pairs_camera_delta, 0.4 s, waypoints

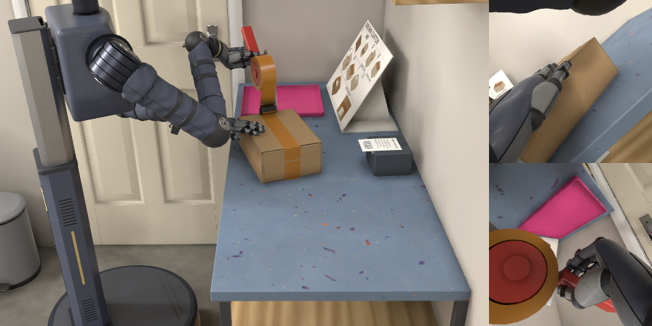R 30 -346 1920, 96 -17 22, -15 35 93, 17, tips 17 29 125, 21 60 125, 3 61 126, -13 62 121, -27 60 110. L -20 -38 1826, 55 80 24, -76 36 54, 30, tips 56 -104 74, 27 -145 95, 4 -154 101, -18 -146 96, -40 -124 83. Base. Camera 889, -4 -87 -49

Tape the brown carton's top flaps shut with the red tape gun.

R: position x=+1 y=-9 z=-4 rotation rx=-12.2 ry=+3.6 rz=-1.8 grip=-16 thumb thumb_x=+7 thumb_y=+30 thumb_z=-12 index index_x=-1 index_y=-12 index_z=-4 middle middle_x=+0 middle_y=-4 middle_z=-2 ring ring_x=+0 ring_y=-2 ring_z=-1 little little_x=-1 little_y=-6 little_z=-2 | L: position x=+0 y=+8 z=+6 rotation rx=-0.2 ry=-1.0 rz=+1.6 grip=-3 thumb thumb_x=+0 thumb_y=+0 thumb_z=+0 index index_x=+0 index_y=+3 index_z=+3 middle middle_x=+0 middle_y=+2 middle_z=+3 ring ring_x=+0 ring_y=+2 ring_z=+2 little little_x=-1 little_y=+5 little_z=+3 | base forward=+0 left=+0 turn_left=+0.0
